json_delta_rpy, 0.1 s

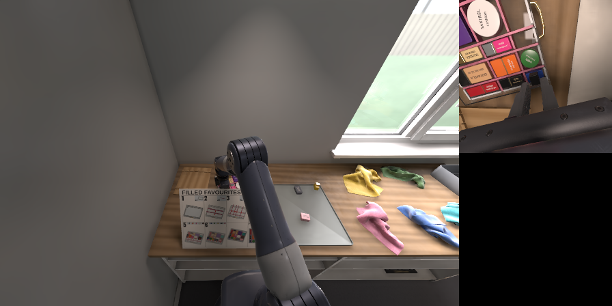R 572 181 84, 1 0 -100, -97 -25 -1, 20. Base. Camera 27 154 825, 77 -1 -64, -1 -100 0

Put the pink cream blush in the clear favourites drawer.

{"arm": {"position": {"x": -2.5, "y": -21.9, "z": 2.7}, "rotation": {"roll": 0.0, "pitch": 0.0, "yaw": 0.8}}}
